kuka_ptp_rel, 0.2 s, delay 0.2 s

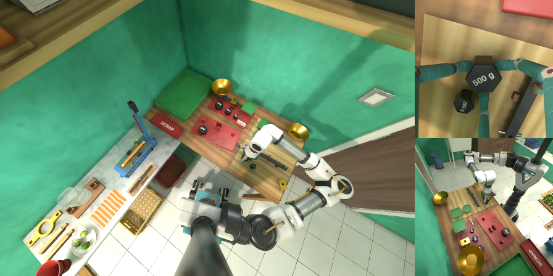R joints 90 56 -80 122 -91 96 -80, 407 -169 46, 0 0 -100, 83 -55 0, 38, tips 0 -25 199, 21 13 199, -22 13 199. Torso joints 275. Camera 121 7 936, 37 11 -92, 26 -96 -1

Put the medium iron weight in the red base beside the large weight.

PTP_REL {A1 1.82, A2 -3.89, A3 -0.66, A4 -2.39, A5 0.97, A6 0.34, A7 10.35}
GRIP(23.3)
